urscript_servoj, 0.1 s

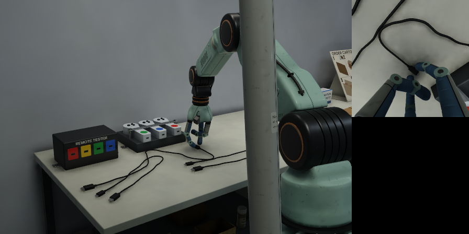R joints 17 46 72 4 54 -33, 570 -184 26, 0 1 -100, 97 24 0, 31, tips 0 28 102, 18 10 147, -19 11 147. Torso joints 258. Base. Camera -467 661 525, 78 -56 -29, -58 -82 1
servoj([0.3040, 0.8013, 1.2538, 0.0650, 0.9423, -0.5797])
rq_move(199)
set_thumb([0.000, 0.028, 0.102])
set_index([0.018, 0.010, 0.147])
set_middle([-0.019, 0.011, 0.147])
set_torso([0.258])
set_base([0.000, 0.000, 0.0000])

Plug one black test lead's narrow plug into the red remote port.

servoj([0.3031, 0.7962, 1.2675, 0.0653, 0.9326, -0.4474])
rq_move(200)
set_thumb([0.000, 0.028, 0.103])
set_middle([-0.019, 0.010, 0.147])
